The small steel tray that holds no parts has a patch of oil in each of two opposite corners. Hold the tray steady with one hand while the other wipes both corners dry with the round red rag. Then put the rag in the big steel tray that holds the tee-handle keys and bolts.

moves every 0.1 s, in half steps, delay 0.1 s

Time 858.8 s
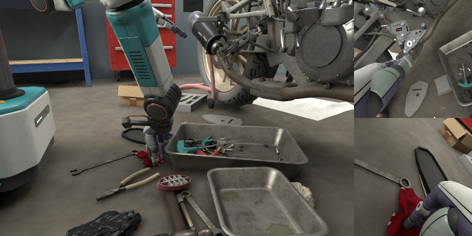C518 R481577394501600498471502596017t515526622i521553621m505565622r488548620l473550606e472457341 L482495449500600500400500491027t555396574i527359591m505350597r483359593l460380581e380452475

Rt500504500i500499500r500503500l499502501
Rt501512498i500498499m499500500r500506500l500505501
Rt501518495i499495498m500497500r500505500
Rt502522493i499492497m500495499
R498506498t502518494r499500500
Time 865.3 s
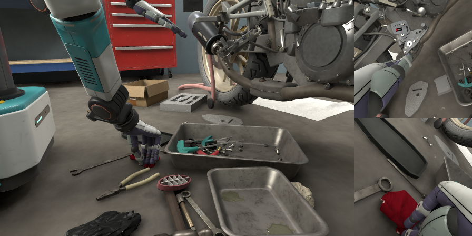C518 R475576392505600493553503585000t514540623i521554621m505549624r487549620l472551606e461460329 L482495449500600500400500491027t555396574i527359591m505350597r483359593l460380581e380452475

Rl500499500
hold
R509506508
hold
hold
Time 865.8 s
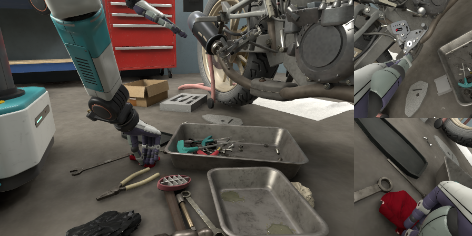C518 R475576392505600492553504585000t514540623i521553620m505548623r487548620l472550606e462460329 L482495449500600500400500491027t555396574i527359591m505350597r483359593l460380581e380452475

hold
hold
hold
R507504508
R507496508
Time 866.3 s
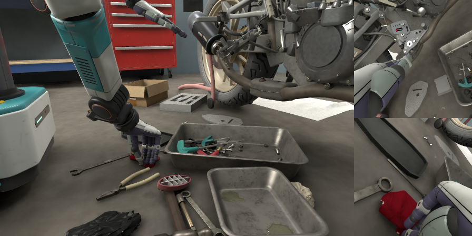C518 R475576392505600492553504585000t514540623i521553620m505548624r487548620l472550606e462460329 L482495449500600500400500491027t555396574i527359591m505350597r483359593l460380581e380452475

R507482508
R500464502
R496450499
R494440499e532476456
R492432498t501518491e536472457
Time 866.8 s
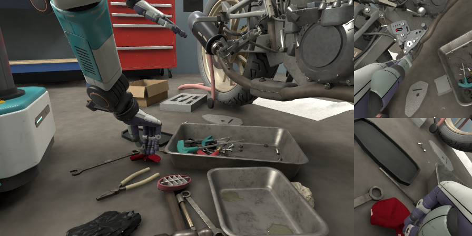C518 R475568393507600494553502585000t517547622i521557621m505550624r487548620l472550606e465458323 L482495449500600500400500491027t555396574i527359591m505350597r483359593l460380581e380452475

R494426499e534470458
R494428499e527472461
R494436499e523476468
R496450499
R498474500
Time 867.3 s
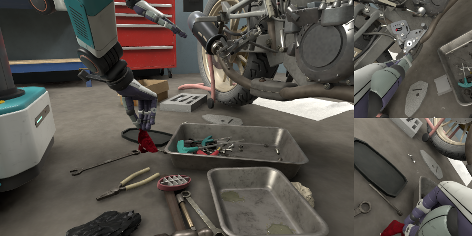C518 R474549392507600494553502585000t517548621i521558622m505550624r487548620l472550606e473450312 L482495449500600500400500491027t555396574i527359591m505350597r483359593l460380581e380452475

hold
hold
hold
hold
hold
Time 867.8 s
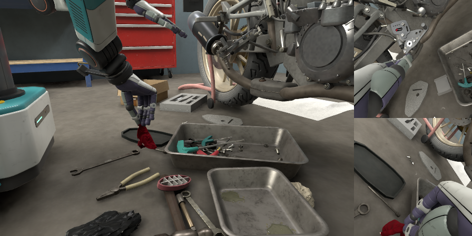C518 R474547392506600494553502585000t517548621i521558622m504550624r487548620l472550606e474449311 L482495449500600500400500491027t555396574i527359591m505350597r483359593l460380581e380452475

hold
hold
hold
hold
hold
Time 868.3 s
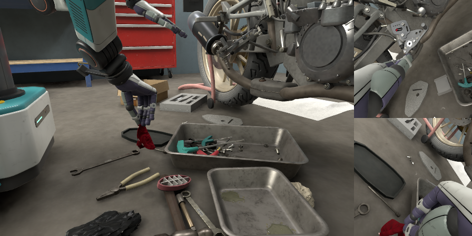C518 R474547392506600494553502585000t517548621i521558622m504550624r487548620l472550606e474449311 L482495449500600500400500491027t555396574i527359591m505350597r483359593l460380581e380452475

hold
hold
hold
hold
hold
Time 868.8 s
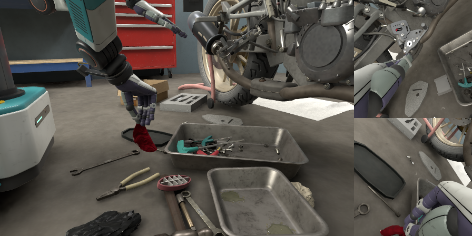C518 R474547392506600494553502585000t517550621i521559622m505548623r487548620l472550606e474449311 L482495449500600500400500491027t555396574i527359591m505350597r483359593l460380581e380452475

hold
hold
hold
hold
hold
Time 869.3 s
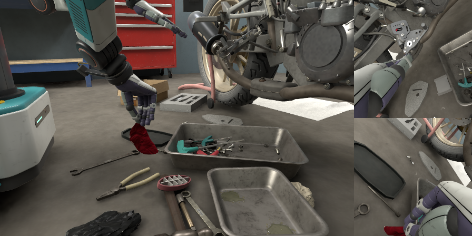C518 R474547392506600494553502585000t517550621i521559622m505548623r487548620l472550606e474449311 L482495449500600500400500491027t555396574i527359591m505350597r483359593l460380581e380452475

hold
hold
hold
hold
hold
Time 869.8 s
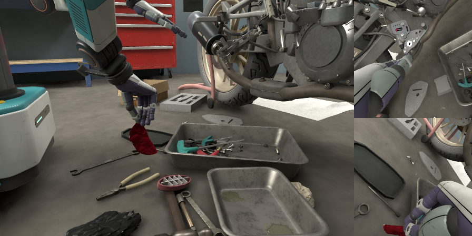C518 R474547392506600494553502585000t517550621i521559622m505548623r487548620l472550606e474449311 L482495449500600500400500491027t555396574i527359591m505350597r483359593l460380581e380452475

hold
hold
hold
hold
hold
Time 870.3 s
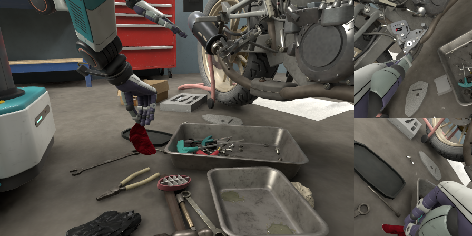C518 R474547392506600494553502585000t517550621i521559622m505548623r487548620l472550606e474449311 L482495449500600500400500491027t555396574i527359591m505350597r483359593l460380581e380452475

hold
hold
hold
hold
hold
